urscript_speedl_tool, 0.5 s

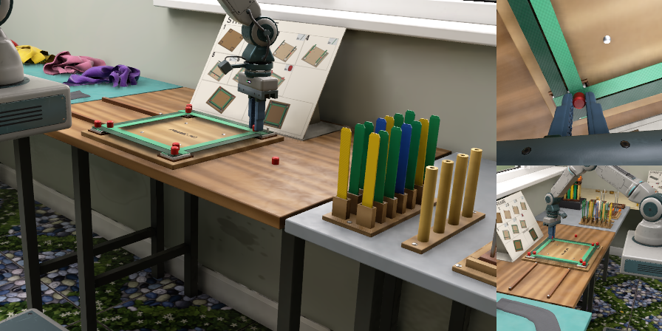R 31 382 1503, 0 100 0, -51 0 86, 15. Base. Camera 422, 1 31 95, 100 -3 0

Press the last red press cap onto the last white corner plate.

speedl(in_tool([0.002, -0.003, -0.020, 0.00, 0.00, 0.00]), a=5)
rq_move(185)
set_base([0.000, 0.000, 0.000])
